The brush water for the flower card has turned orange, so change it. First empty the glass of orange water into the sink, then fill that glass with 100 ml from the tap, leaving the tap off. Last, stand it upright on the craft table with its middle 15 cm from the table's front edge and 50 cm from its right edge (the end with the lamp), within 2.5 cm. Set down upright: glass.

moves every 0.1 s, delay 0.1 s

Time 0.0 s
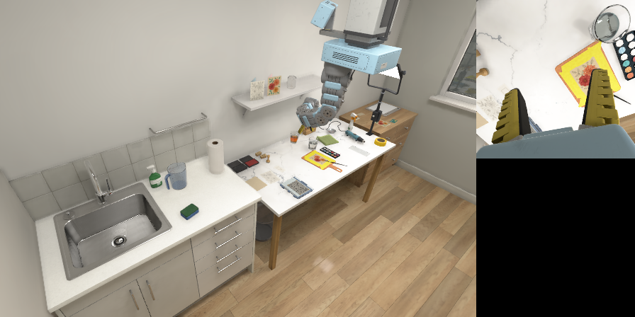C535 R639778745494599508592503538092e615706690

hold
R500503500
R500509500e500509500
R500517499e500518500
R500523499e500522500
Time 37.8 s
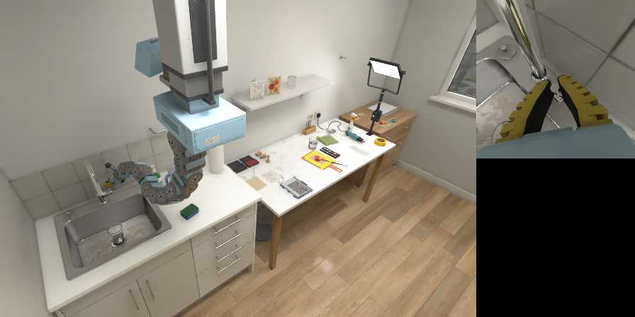C535 R299767565424564511500483599007e388735516

hold
hold
hold
hold
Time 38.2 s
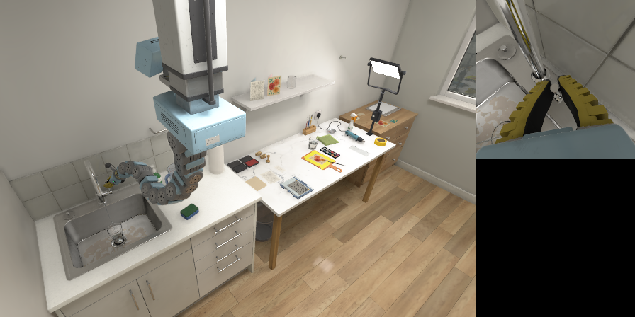C535 R299767565424564511500483599007e388735516

hold
hold
hold
hold
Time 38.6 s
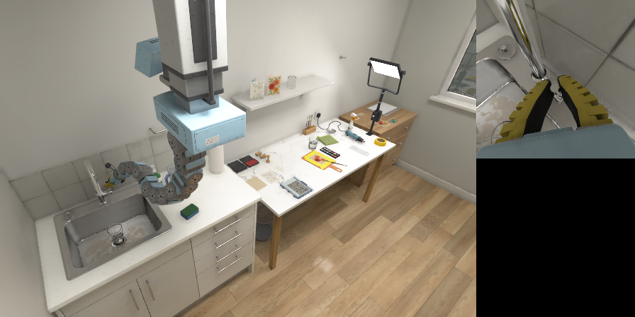C535 R299767565424564511500483599007e388735516

hold
hold
hold
hold
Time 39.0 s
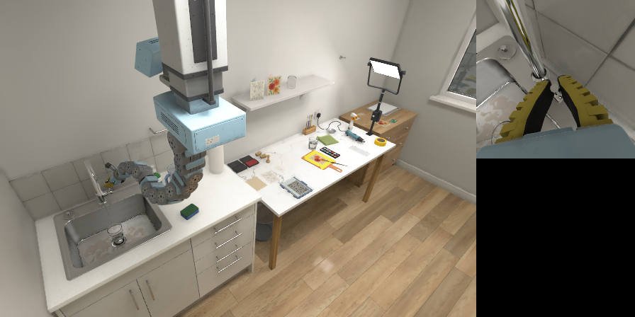C535 R299767565424564511500483599007e388735516

hold
hold
hold
hold
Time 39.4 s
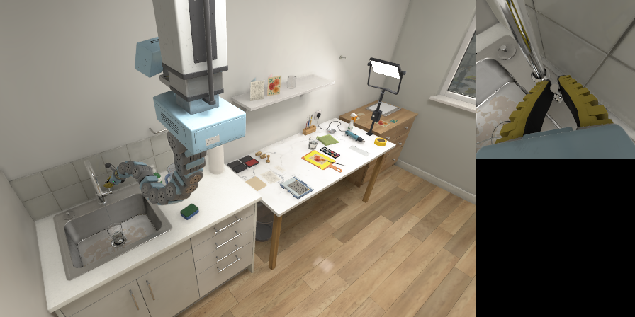C535 R299767565424564511500483599007e388735516

hold
hold
hold
hold
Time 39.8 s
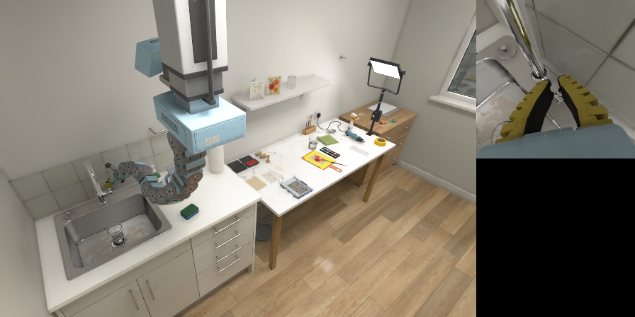C535 R299767565424564511500483599007e388735516

hold
hold
hold
hold
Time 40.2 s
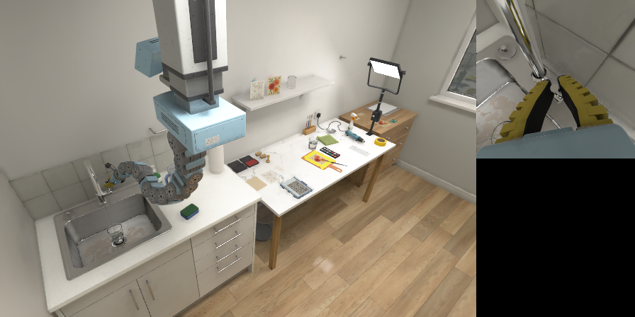C535 R299767565424564511500483599007e388735516

hold
hold
hold
hold
